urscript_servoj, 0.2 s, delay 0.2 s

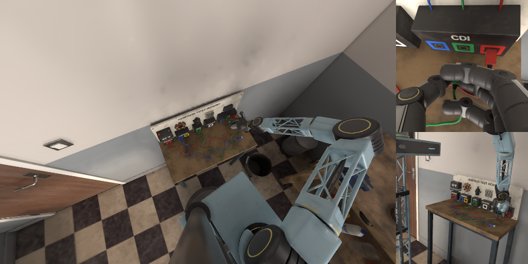R joints -8 86 38 94 -18 1 35, 516 547 60, -11 59 -80, 98 -5 -18, 11, tips 0 -30 180, 30 -19 146, 0 4 171, -30 -19 147. Torso joints 854. Base. Head 56 66. Camera -27 253 1132, 22 34 -91, 83 -56 0
servoj([-0.1457, 1.4973, 0.6547, 1.6431, -0.3094, 0.0119, 0.6165])
rq_move(237)
set_thumb([0.000, -0.030, 0.180])
set_index([0.030, -0.019, 0.146])
set_middle([0.000, 0.004, 0.171])
set_ring([-0.030, -0.019, 0.147])
set_torso([0.854])
set_base([0.000, 0.000, 0.0000])
set_head([0.9821, 1.1535])

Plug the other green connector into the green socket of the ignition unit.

servoj([-0.1856, 1.4840, 0.6336, 1.6474, -0.2657, -0.0553, 0.6544])
rq_move(255)
set_thumb([0.000, -0.015, 0.176])
set_index([0.030, -0.020, 0.145])
set_middle([0.000, -0.013, 0.161])
set_base([0.000, 0.000, 0.0001])
